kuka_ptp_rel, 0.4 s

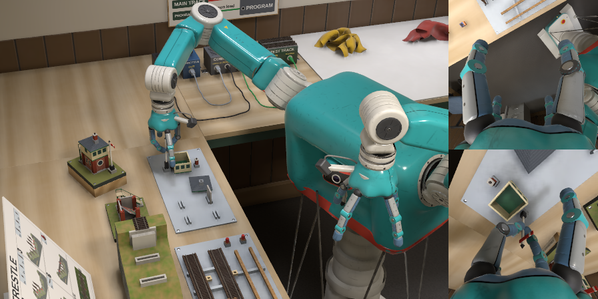R joints 126 100 -116 120 109 -81 57, 377 -406 880, -2 1 -100, 94 -34 -2, 0, tips 0 -6 123, 75 0 122, 0 6 123, -75 0 122. L joints 156 75 -120 86 -45 105 -56, 412 325 1132, 0 0 -100, 0 -100 0, 126, tips 0 73 123, 73 0 123, 0 -73 123, -73 0 123. Torso joints 278. Base. Camera 1197 927 1919, -51 -66 -56, -80 60 1

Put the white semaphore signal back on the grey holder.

R: PTP_REL {A1 -1.12, A2 -0.11, A3 -0.35, A4 0.45, A5 -0.84, A6 1.36, A7 0.19}
R: SET_thumb({thumb_x 0.0, thumb_y 2.0, thumb_z -1.1})
